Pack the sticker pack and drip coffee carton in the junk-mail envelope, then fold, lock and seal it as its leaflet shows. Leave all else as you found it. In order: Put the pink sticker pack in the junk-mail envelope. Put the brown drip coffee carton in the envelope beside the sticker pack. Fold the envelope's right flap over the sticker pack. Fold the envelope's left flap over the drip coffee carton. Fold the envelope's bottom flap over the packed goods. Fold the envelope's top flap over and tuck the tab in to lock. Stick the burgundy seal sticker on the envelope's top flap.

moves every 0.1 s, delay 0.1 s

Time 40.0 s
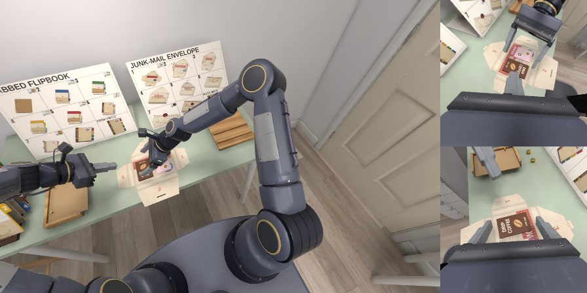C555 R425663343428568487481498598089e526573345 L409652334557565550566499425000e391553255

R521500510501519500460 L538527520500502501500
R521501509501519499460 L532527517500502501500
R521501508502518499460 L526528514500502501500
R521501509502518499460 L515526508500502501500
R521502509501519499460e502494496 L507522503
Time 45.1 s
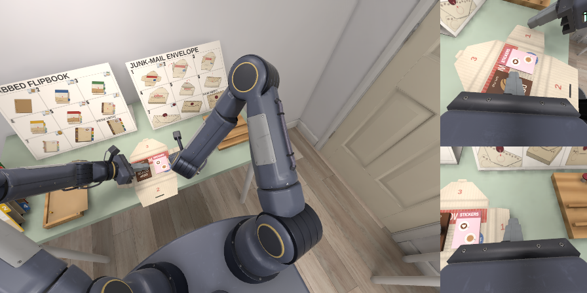C555 R462669361480570568591487539000e519567340 L426672344559566547562500422000e386569273

R488488494
R486488493
R485490493
R483492492
R481494491
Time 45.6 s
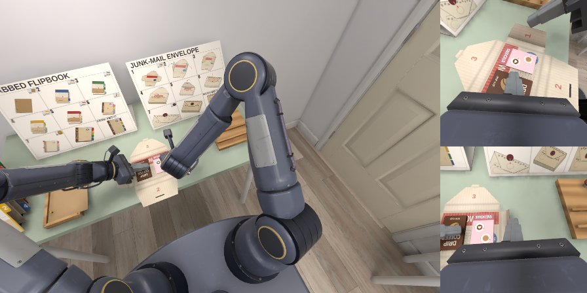C555 R456663358480570568591488539000e517564338 L426672344559566547562500422000e386569273

R480498491
R481502492
R484507492
R489512494
R495514497
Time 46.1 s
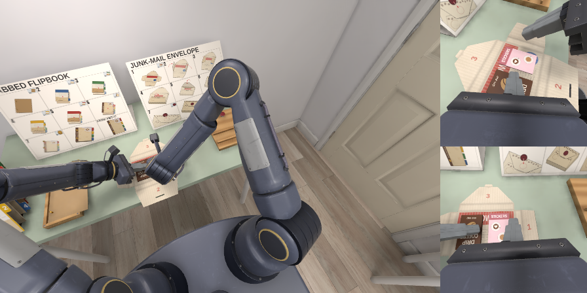C555 R446664354480570568591488540000e508566336 L426672344559566547562500422000e386569273

R499514499
R504514501
R507512502
R509502503
R512493504
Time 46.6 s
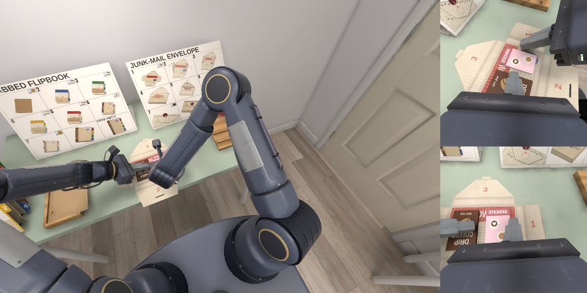C555 R447671354480570568591488540000e504572338 L426672344559566547562500422000e386569273

R521493508
R527499512
R521506509
R508510502
R497505498
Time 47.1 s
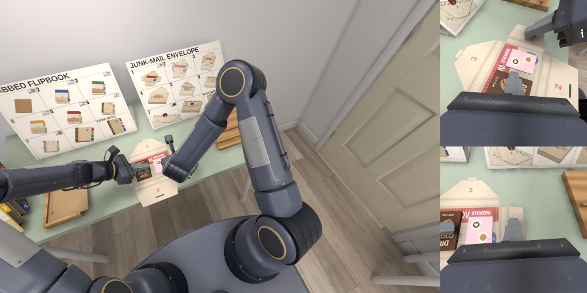C555 R456671358480570568591488540000e512569340 L426672344559566547562500422000e386569273

R492498496
R491494495
R491494495
R491496496
R490498495
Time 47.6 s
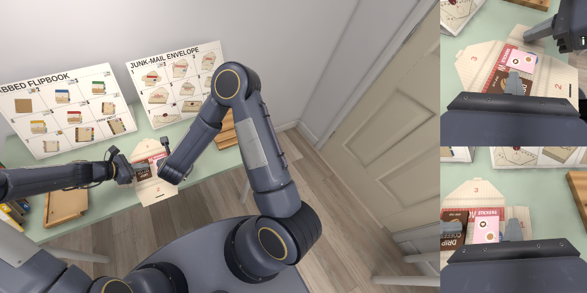C555 R452670357480570568591488540000e510570339 L426672344559566547562500422000e386569273

R489502495
R490504495
R501499500
R513489505
R518480507
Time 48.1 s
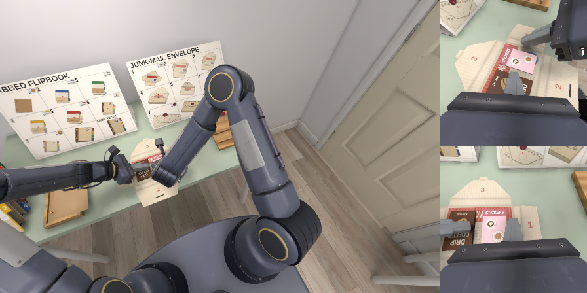C555 R449670355480570568591488540000e506571338 L427672344559566547562500422000e386569273

R517476506
R510484503
R504494501
hold
hold
hold
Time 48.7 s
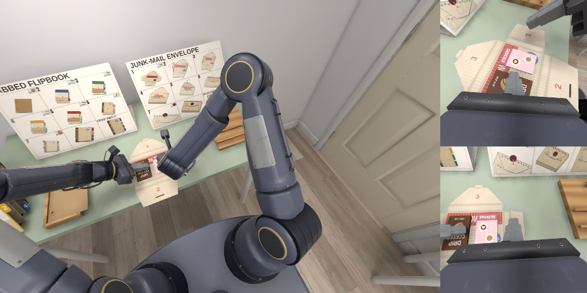C555 R454663357480570568591488540000e515563337 L426672344559566547562500422000e386569273

hold
R511499505
R521500510
R525504511
R524509510
R515515506
